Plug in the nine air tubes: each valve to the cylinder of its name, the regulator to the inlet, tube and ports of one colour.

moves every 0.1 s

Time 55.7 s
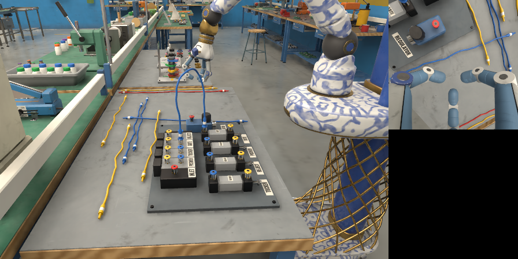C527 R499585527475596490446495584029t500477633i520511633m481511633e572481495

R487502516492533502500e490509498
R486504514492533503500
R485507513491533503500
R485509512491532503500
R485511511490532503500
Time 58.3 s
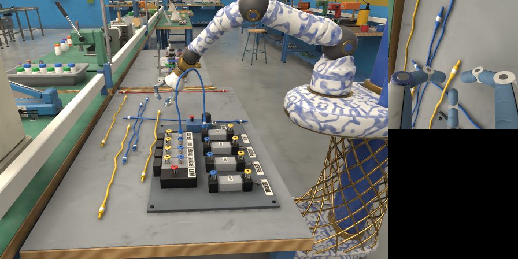C527 R462615546447585507584553489029t500477633i520511633m481511633e546516497

B523512500
B530515500
B535517499
B537519499
B537519499
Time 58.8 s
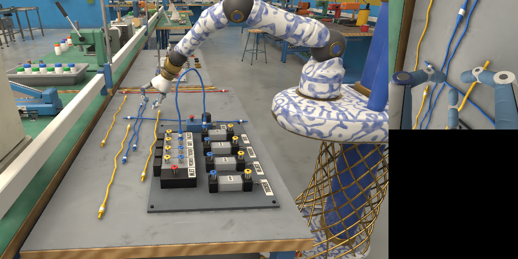C527 R447615538448585507584553489029t500477633i520511633m481511633e531516489

B534517500
B528514500
B520510500
B511505500
hold
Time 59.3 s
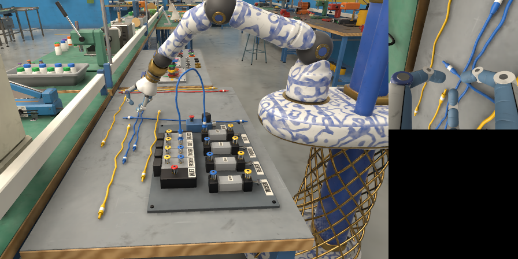C527 R434615530448585507584553489029t500477633i520511633m481511633e518516482

hold
hold
hold
hold
hold
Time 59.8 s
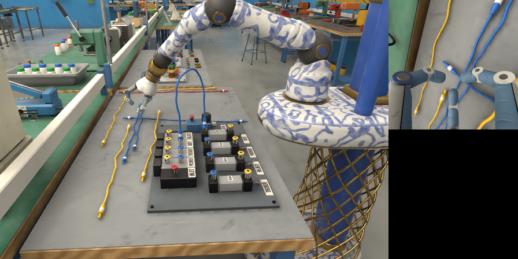C527 R434615531448585507584553489029t500477633i520511633m481511633e518516482

R489508498500493500500t500504500i497499500m503498500
R478516496500488500500t500502499i498499499m502499499
R478522498500490500500t500504498i495497497m505497497
R485521499t500499500i499500500m501500500
R492519499t500501500i497499499m502499499
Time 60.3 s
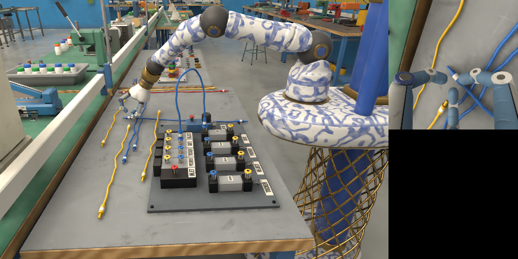C527 R426624530447585501585553499022t500480632i516509632m484510631e514527487

R497515500t500500501i500500501m500500501
R500511500i499499500m501499500
R500507500t500503499i496498499m504498499
R500504500t500501500i499500500m500499500
Rt500503499i497498499m503499499
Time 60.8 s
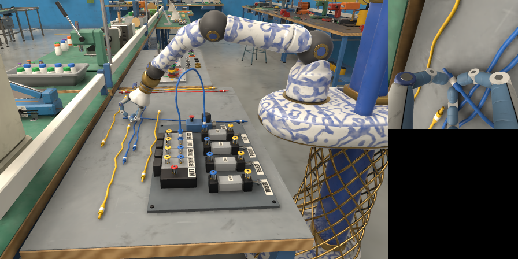C527 R426628530447585501585553499017t500482632i514508631m486507631e514530488

Rt500501501i499500502m501500502
Rt500504501i497499502m503499502
Rt500504501i497499501
Rt500499500i495498500m504499500
Rt500501499i498499498m502500498
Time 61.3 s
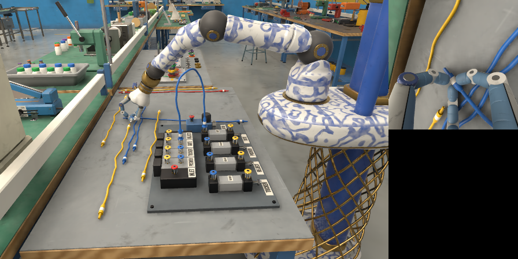C527 R426628530447585501585553499013t500484632i512506633m487506633e514530488

Rt500503498i495498497m505498497
R500501500t500504498i495498496m505498496
R500498500t500504498i494498496m506498496
R500493500
R500489500i494497496m507498496
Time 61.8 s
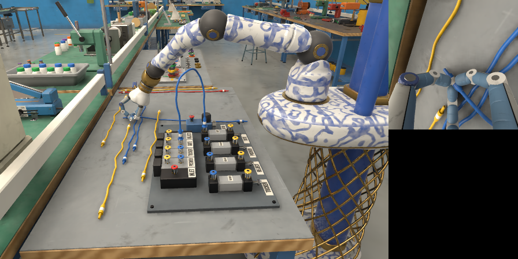C527 R426626530447585501585553499010t500487630i512506632m488505632e514529488

R500487500t500501500i493497496
R500491500
Ri493498496
hold
hold
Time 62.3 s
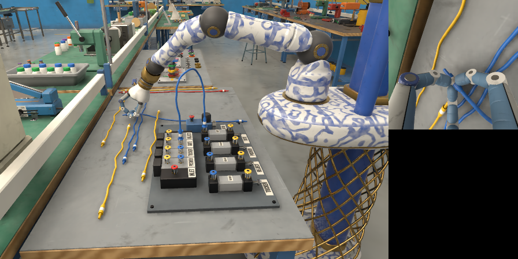C527 R426623530447585501585553499009t500488630i512505632m488505632e514527488

R500495509
R499491519
R499487530t500499501i494499496m506499497
R499486538e500506522
R498485546e501510528
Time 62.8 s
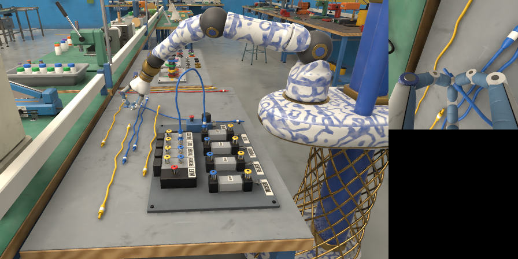C527 R425618543447585501585553499010t500487631i511505632m488505632e514528494

R498484551t500500501m506500497e502513535
R499483554499500501500e505515540
R499481554i493499496
R499475551500500501500m507499496
R500467544501501502500m506499496
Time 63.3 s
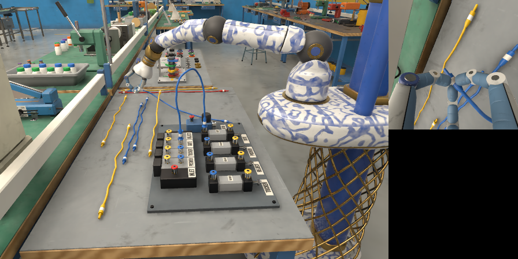C527 R425607571447585501585553499009t500487631i511506632m488506632e518536515

R501456531502500504500i492499495m507499495
R502448517502498504500t500501500i492498495m508499495
R502444503501495503500i491498494m509498495
R503443495500493502500
R503443490500491502500
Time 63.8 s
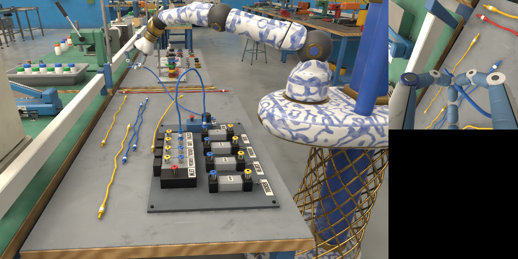C527 R427580575442582498581558506009t500488631i511506632m488506632e522526521

R504443488500491503500
R504444487500490504500
R504444486501490504500e508478497
R505445484502489504500e508478495
R506447480502488504500m509498494e509478495
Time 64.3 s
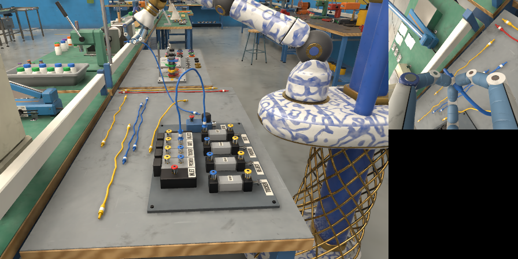C527 R429550567438578490575563522009t500488631i511506632m488506632e527513519

R509450475501487503500e510478494
R510453470501486502500e509479493
R512459464501484501500e509480491
R513463459501483499500i490498493
R514467455500483498500
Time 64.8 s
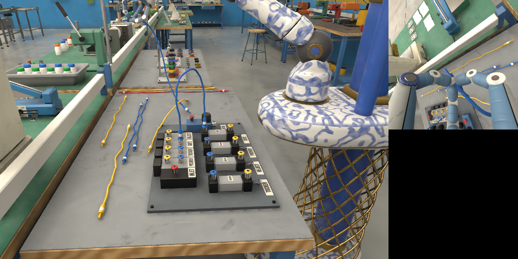C527 R435528549441577475565563543009t500488631i511506632m488506632e531502514

R515471453500483497500
R516476450500482496500i491498494
R517480448501482495500t500500501m509499494
R517486447501482494500i490498494
R517490447500483493500
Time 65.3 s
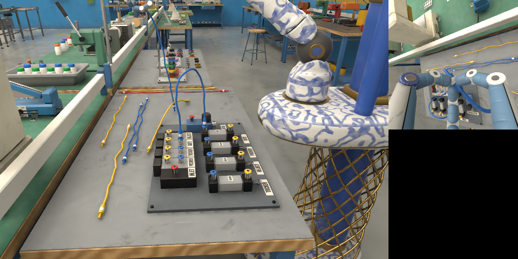C527 R443517522457581460553558562009t500488631i511506632m488506632e534494506

R516495449500484492500
R515498453500486493500m510498494
R513500459501489495500e502492475
R512500466501493497500e506489474
R509500473501496499500
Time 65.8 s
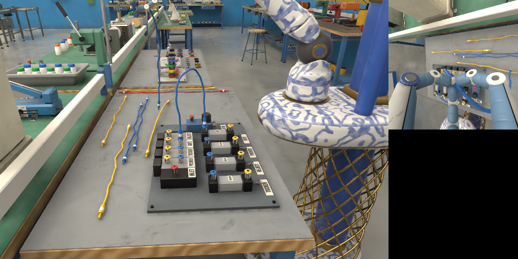C527 R450517501472585454544553572009t500488631i511506632m488506632e535489494

R507500480500497500500i490498493
R504500489m510499494
Rt500499501
hold
Rt500498501i492499494m508499495
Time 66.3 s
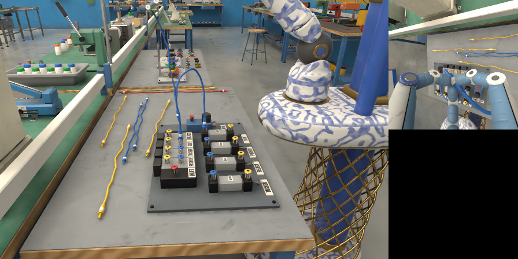C527 R451517497473584454543554573010t500487631i511506632m488506632e538486490

Ri493499495m506500496
Rm507499496
hold
hold
hold
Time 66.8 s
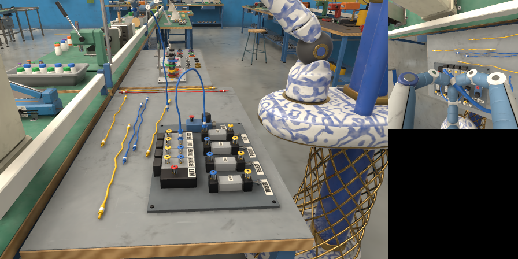C527 R451517497473584454543554573011t500486632i511506632m488506632e538487490

hold
hold
hold
hold
hold
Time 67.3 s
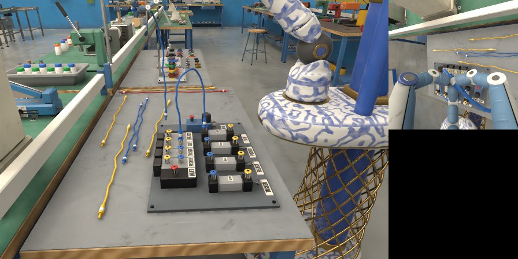C527 R451517497473584454543554573011t500486632i511506632m488506632e538487490

hold
hold
hold
hold
Rt500501500
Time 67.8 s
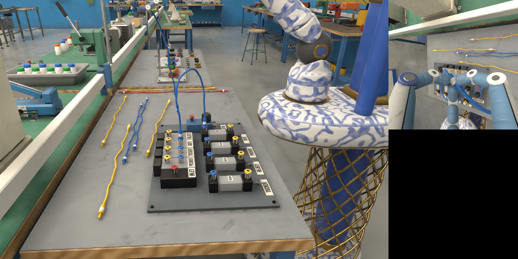C527 R451517497473584454543554573011t500486632i511506632m488506632e538487490

hold
hold
hold
hold
hold
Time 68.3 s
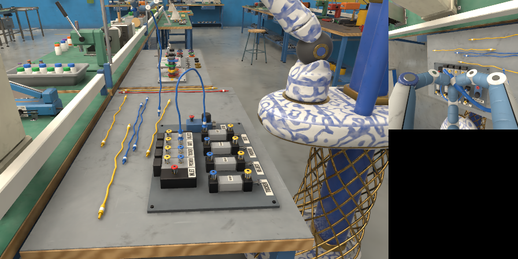C527 R451517497473584454543554573011t500486632i511507632m488506632e538487490

hold
hold
hold
hold
hold
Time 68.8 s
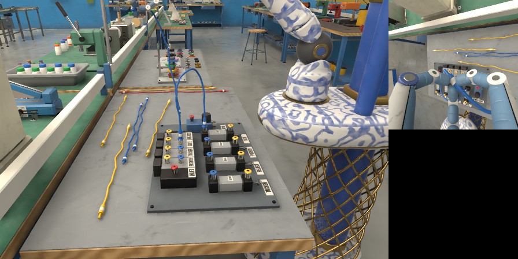C527 R451517497473584454543554573011t500486632i511507632m488506632e538487490

Rm506499497
hold
hold
Ri493498496
hold
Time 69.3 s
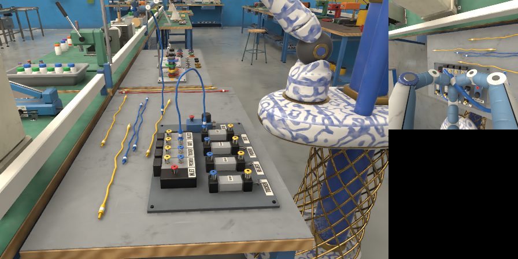C527 R451517497473584454543554573011t500486632i511507632m488507632e538487490

hold
hold
hold
hold
hold
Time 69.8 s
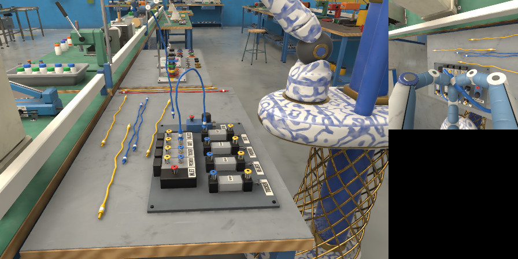C527 R451517497473584454543554573011t500486632i511507632m488507632e538487490

hold
hold
hold
Ri493499496
hold
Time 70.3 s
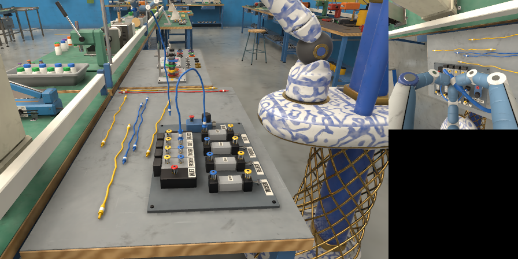C527 R451517497473584454543554573011t500486632i511507632m488507632e538487490

hold
hold
hold
hold
hold
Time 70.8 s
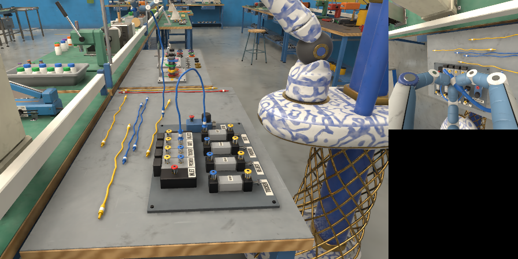C527 R451517497473584454543554573011t500486632i511507632m488507632e538487490

hold
hold
hold
hold
hold
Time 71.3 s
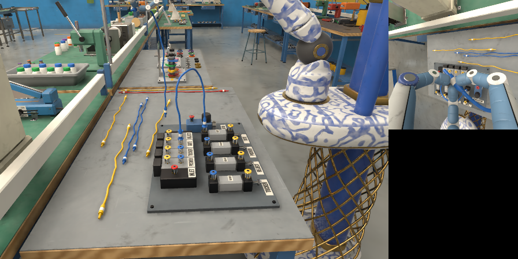C527 R451517497473584454543554573011t500486632i511507632m488507632e538487490

hold
hold
Rt500501499
hold
hold
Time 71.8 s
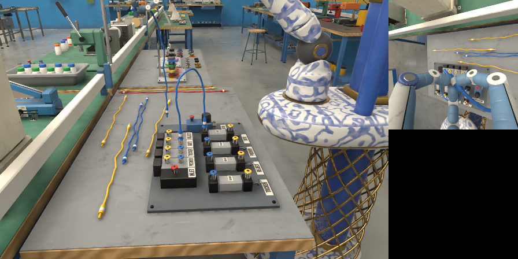C527 R451517497473584454543554573011t500487631i511507632m488507632e538487490

Rm506498496
hold
hold
hold
Rt500500501
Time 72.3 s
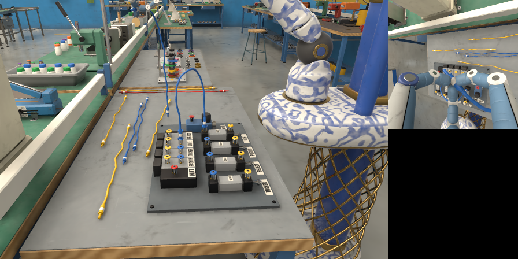C527 R451517497473584454543554573010t500487631i511507632m488506632e538487490

hold
hold
hold
hold
hold
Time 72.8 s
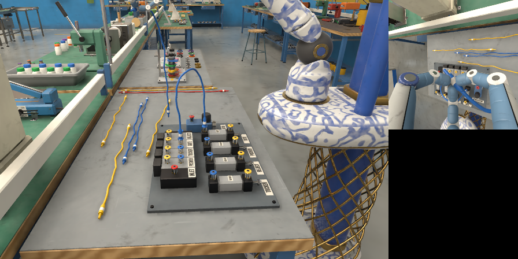C527 R451517497473584454543554573010t500487631i511507632m488506632e538487490

hold
R501500500
R506502502
R512505505501500499500
R519515507502499498500
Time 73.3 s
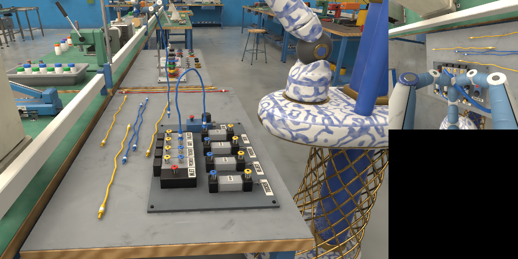C527 R455518498473585454543553573010t500487631i511507632m488506632e540485489

R523526507504499495500i492498496
R523537498510497488500
R519543486516494482500t500501500i492498495m508498496
R510544474522491480500t500502499i491498494m509498495
R501540466526489481500
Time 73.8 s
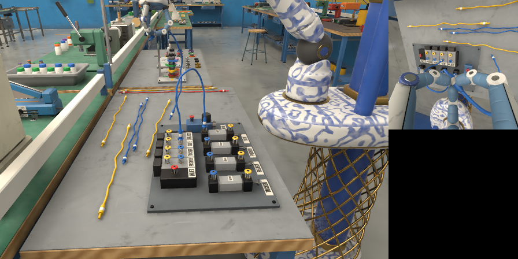C527 R464539493500597476545522587010t500487631i511507632m488506632e540485479

R496534462528487483500
R494531462529486487500
R495528463529484491500
R496527464528481493500m509498494e493535452
R497527464528479496500e502531449
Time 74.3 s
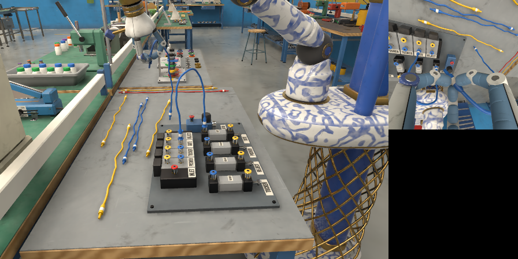C527 R461555475519594529518468593009t500488631i511507632m488506632e531502457

R498527464527478498500e513527448
R501526464525476501500
R502526463523475503500t500500501
R504528460521473504500
R506530457519473505500
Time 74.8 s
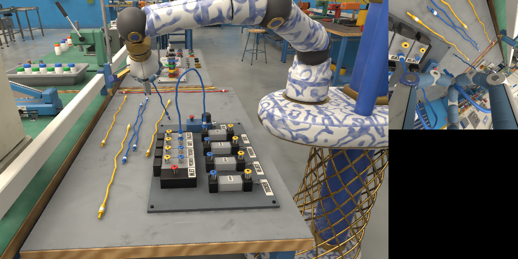C527 R461569456494572569482432571009t500488631i511506632m488506632e542513430

R509535453515477504500
R512539455511483503500
R519544472506490502500t500499501m508499495
R528544490t500498501i493499495m507500496
R537534500i492499495m508499496
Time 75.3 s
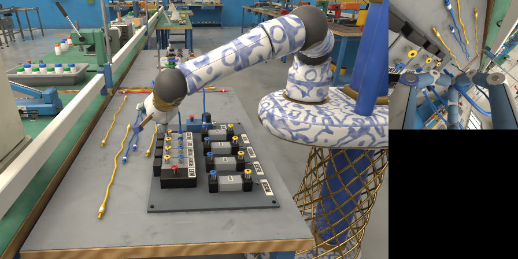C527 R470589442476562575472422555010t500487631i511506632m488506632e558523414

R540522500499500500500t500500501i491498494m508499495
R538516498t500501500m509498495
R530515497
R517516498t500499500i493499496m507499496
R507515499
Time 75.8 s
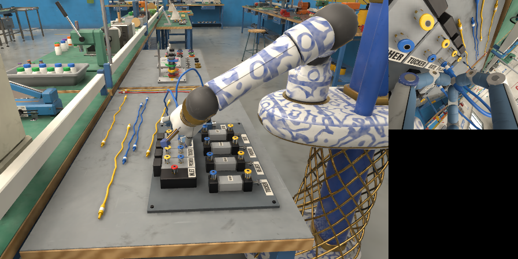C527 R485599440475562574472422556010t500486632i511506632m488506632e571522409

R502510500
hold
R500500500t500501500
hold
hold
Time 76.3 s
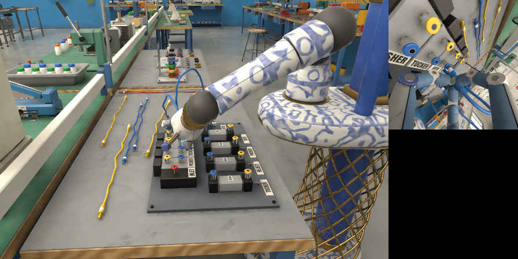C527 R485600440476562574471422556011t500486632i511507632m488506632e571523408

hold
hold
R500506498498500501500
R500512497496500501500
R501513497
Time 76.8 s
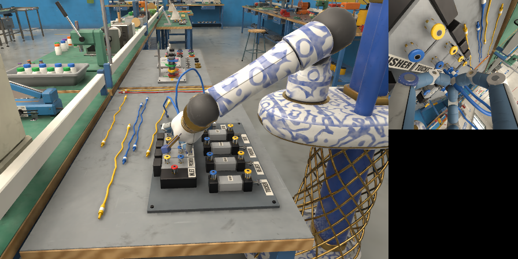C527 R485604439475565572472424559011t500486632i511507632m488506632e571524408

R501509500
R501506502499500500500
R501505505
R501504504
R500503501
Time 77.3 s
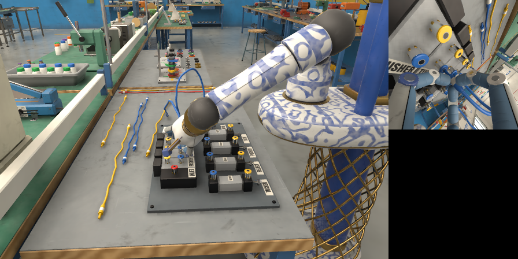C527 R486607440475565572472424559011t500486632i511507632m488506632e571525408

R500502499i493498496
hold
hold
hold
hold
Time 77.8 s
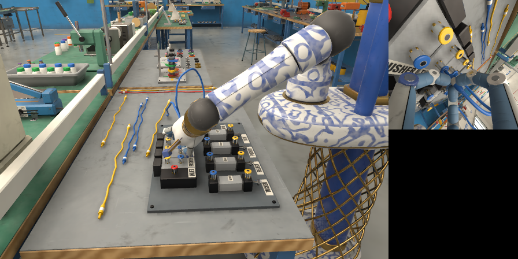C527 R486607440475565572472424559011t500486632i511507632m488506632e571525408

hold
hold
R500501500499500500500
R499501501493500497500
R499500501486500495500i492498495
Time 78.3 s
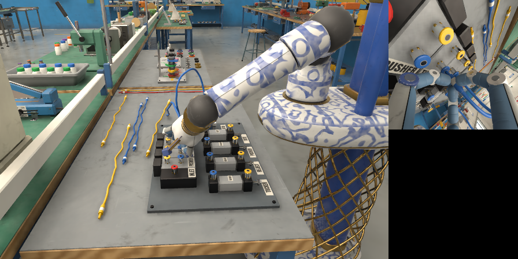C527 R485607440477570567471429564010t500487632i511507632m488506632e570523409

R499500501482500493500t500503498i494496496m506497496
R500500501481500493500i493496496m507496496
R500500500481501493500t500503498
R500499501481501493500i493497496
R500500501481501493500
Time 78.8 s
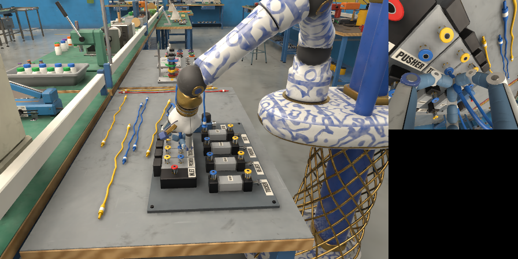C527 R485607440486591540465458584008t500490630i511505632m488505631e562506421

R500501501481501493500
R500501501481501493500
R499500501480501493500
R500501501480501493500
R500501500482501494500
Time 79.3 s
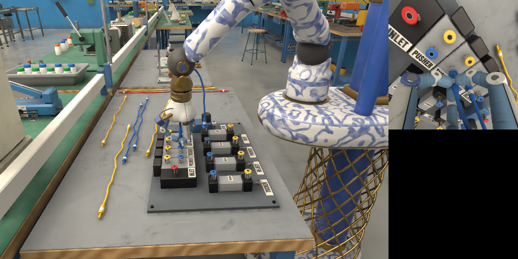C527 R485608439497600507463493593007t500490629i511505632m488504631e551494439

R500501500489501496500
R500500500495500498500
hold
hold
hold
